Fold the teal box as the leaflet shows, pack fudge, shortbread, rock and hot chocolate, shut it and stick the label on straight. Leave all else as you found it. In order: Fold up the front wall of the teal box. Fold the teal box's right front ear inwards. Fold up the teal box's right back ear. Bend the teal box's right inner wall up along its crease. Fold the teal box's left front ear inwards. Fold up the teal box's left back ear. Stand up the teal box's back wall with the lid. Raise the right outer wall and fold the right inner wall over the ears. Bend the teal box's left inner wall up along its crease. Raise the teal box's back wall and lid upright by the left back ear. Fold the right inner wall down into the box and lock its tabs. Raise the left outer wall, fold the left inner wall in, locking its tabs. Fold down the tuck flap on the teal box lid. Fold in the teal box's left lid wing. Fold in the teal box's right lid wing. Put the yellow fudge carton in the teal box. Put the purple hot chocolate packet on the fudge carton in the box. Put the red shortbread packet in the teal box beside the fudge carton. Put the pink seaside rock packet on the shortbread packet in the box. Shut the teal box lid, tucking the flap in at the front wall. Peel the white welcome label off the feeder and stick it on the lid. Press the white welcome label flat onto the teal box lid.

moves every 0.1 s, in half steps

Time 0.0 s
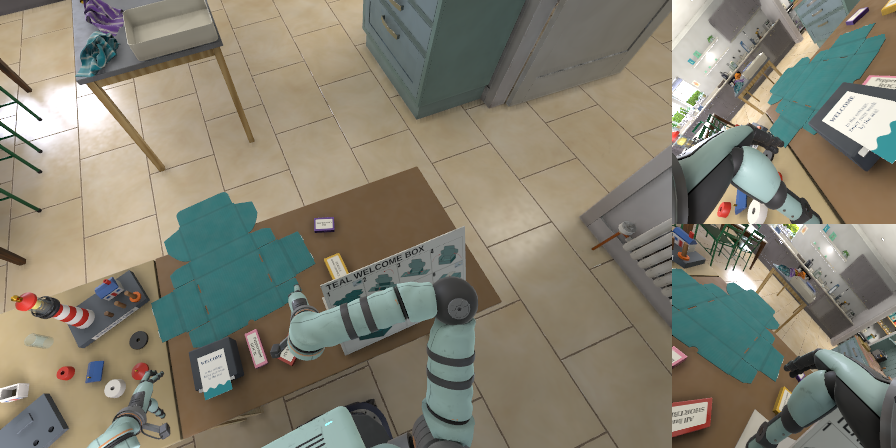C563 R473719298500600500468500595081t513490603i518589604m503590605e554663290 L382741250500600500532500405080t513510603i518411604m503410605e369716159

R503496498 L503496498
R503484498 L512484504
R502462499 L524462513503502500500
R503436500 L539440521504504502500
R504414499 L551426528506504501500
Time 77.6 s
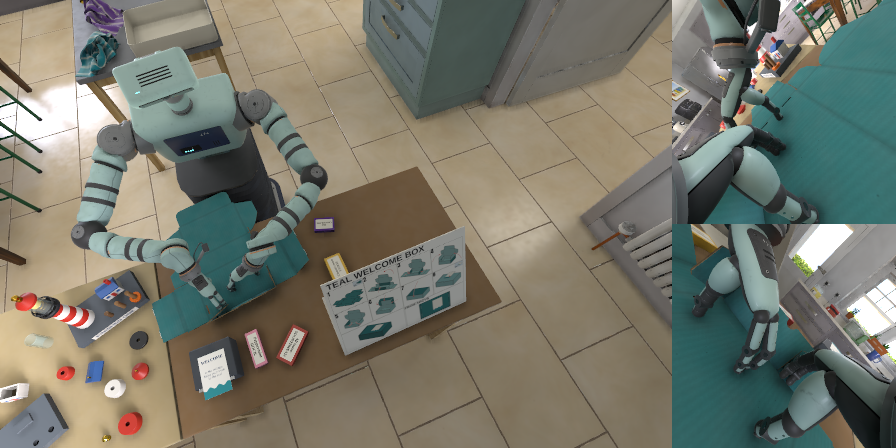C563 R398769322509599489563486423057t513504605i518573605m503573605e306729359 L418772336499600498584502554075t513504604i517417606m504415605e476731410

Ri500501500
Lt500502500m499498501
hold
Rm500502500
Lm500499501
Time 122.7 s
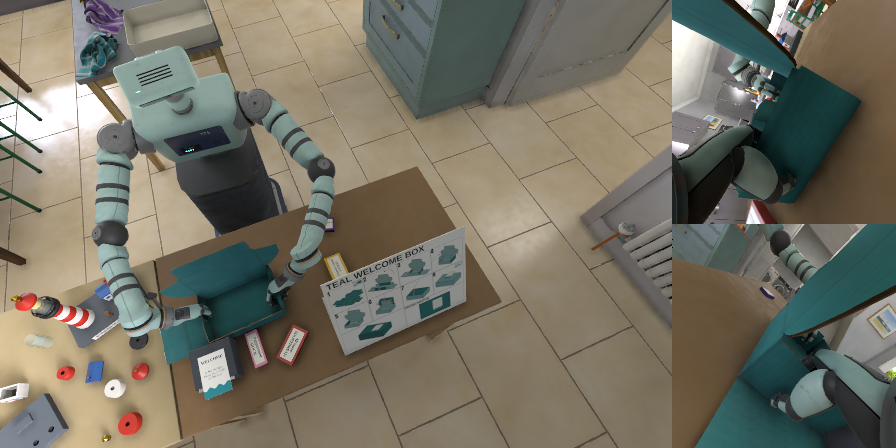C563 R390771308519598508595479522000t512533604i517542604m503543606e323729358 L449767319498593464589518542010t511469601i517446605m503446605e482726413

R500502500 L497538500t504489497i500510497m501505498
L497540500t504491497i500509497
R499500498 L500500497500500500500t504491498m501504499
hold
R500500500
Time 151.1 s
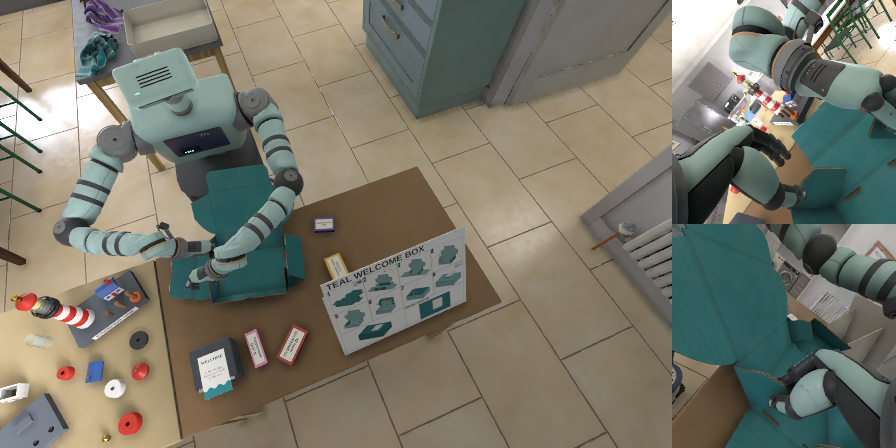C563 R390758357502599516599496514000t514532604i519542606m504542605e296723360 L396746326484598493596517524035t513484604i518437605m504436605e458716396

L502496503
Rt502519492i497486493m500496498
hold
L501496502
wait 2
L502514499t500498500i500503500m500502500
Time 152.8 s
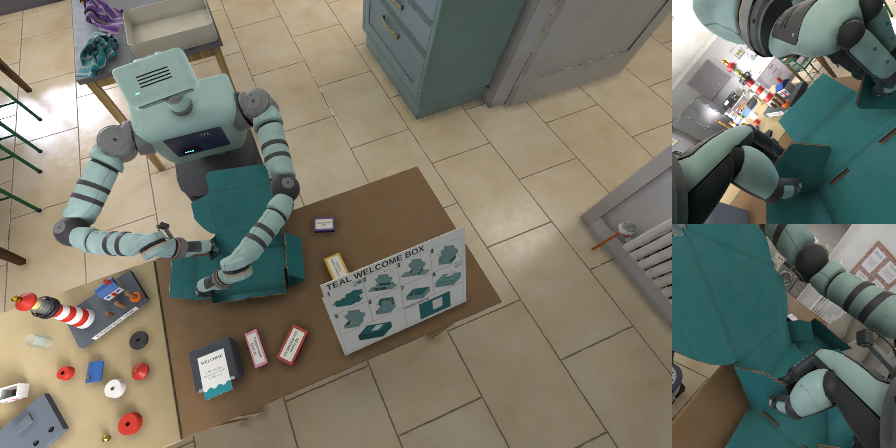C563 R390758357502599516599496514000t514532604i518542605m504542605e296723360 L396760323484598493595517525011t513475604i518451606m504450605e455723396

Lt500496500i500506500m500505500
Lt500496500i500506500m500505500
Lt500496500m500505500
Lt500496500
Lt500499500i500503499m500501500
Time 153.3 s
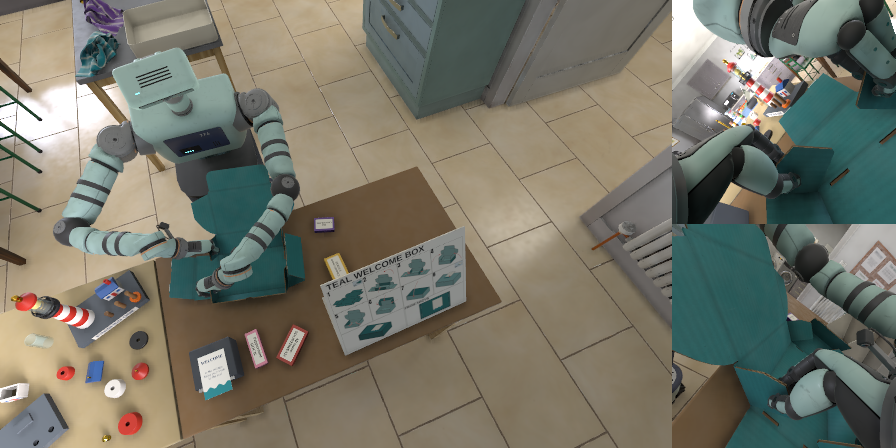C563 R390758357502599516599496514000t514532604i518542605m504542605e296723360 L396759323484598493595517525001t513471605i518458605m504457606e455723396

Lt501492498i499506498m500502499
Lt501485494i499510496m500504497
Lt502480491i498512494m500506496
Lt502481492
R498498497500496500500t503519492i498486494m500497499 L504496502497496500500t502480492i497512494m500507497
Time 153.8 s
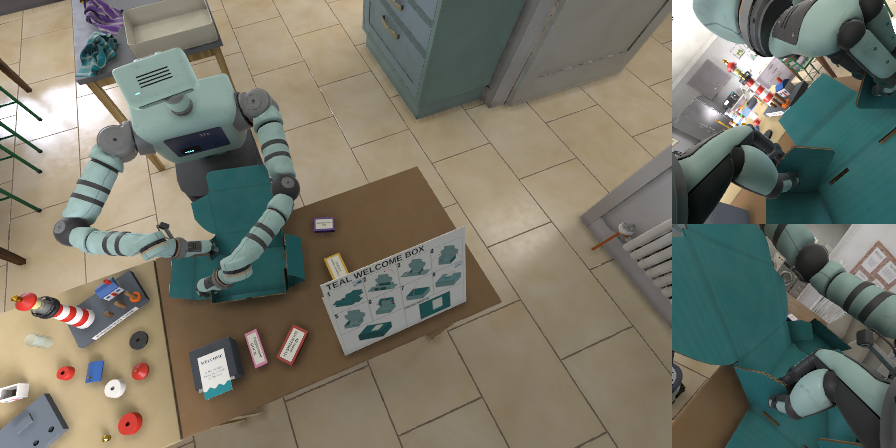C563 R390758357502599516599496514000t514532604i518542605m504542605e296723360 L396760323484598493595517525000t513469604i520460605m504458605e455723396

R495498489500494500500 L508496501497494500500t502481493
R495498479500490500500 L509498499496488498500e513496505
R498500472500488500500 L508500494494482499500e516496506
R500500466500486500500 L507500493492480499500
R501500460498484501500 L508502490490476497500
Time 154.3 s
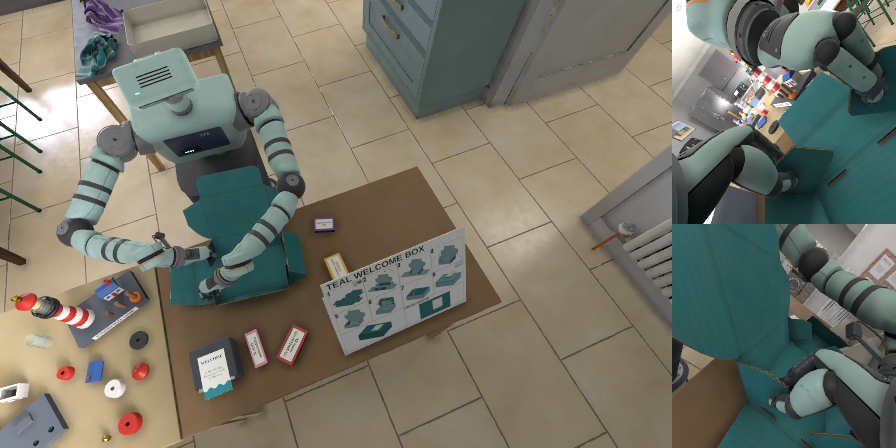C563 R389759350500599517597496524000t514533604i518543606m504543605e299724360 L398760321487598486592517536000t512469604i517459605m503458605e459722398

R502500457498482501500 L508504490492474496500
R502500457498482501500 L508506490492474496500
R502500462498486501500 L505506489493476497500
R503500469498488501500 L504506492495480496500
R504500478500490500500t502519492m500495497 L502506496496486498500
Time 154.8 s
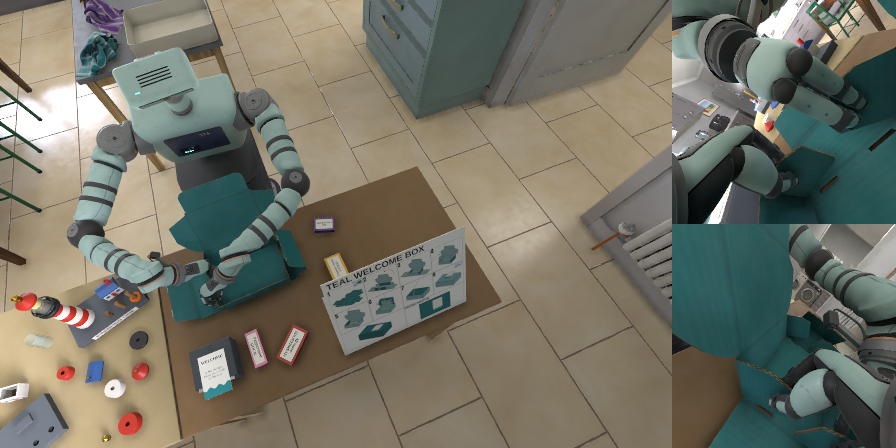C563 R390759340497599516593496537000t514533604i518543606m504544606e308724358 L400761317494597478583517553000t511469604i517459605m503458605e463720399

R504498488499494498500 L500504497497492500500
R501498494497498500500
hold
hold
hold
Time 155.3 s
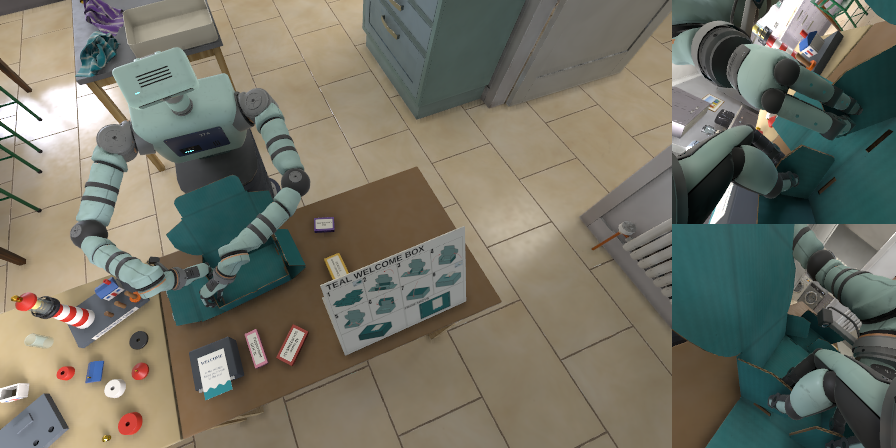C563 R390760338497599516591496541000t514533604i518543606m504543606e310724357 L400762316496597475580518557000t511469604i517459605m503458605e463720399

R501496502 B504500500
B514499500
B527497500
B537496500
Lt504481492 B541496500
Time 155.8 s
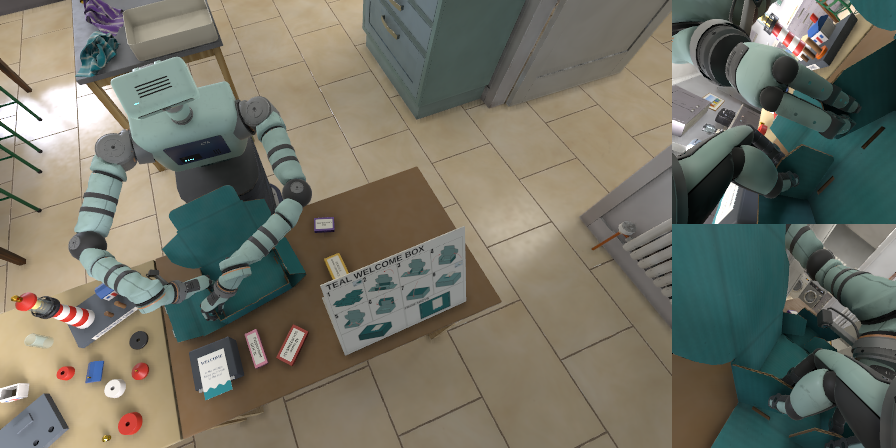C563 R393760325497599516591496541000t513533604i518542605m504544606e313724347 L403762304496597475580518557000t512469604i517459605m503459604e465721388

B536497501
B525498501
Li499516493m501503499 B511499500
L501498509
hold
